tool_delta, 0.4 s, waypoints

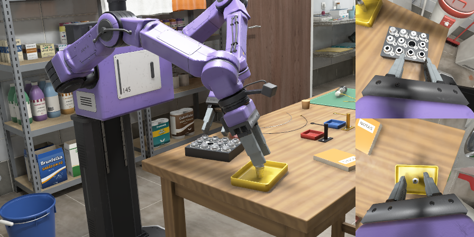R 163 348 902, 38 91 -15, -37 0 -93, 46. L 82 360 1156, -38 69 -61, -85 0 53, 51. Camera 405, -2 27 96, 100 7 0

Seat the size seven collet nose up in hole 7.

R495500513499500499500 L489501512500500500500
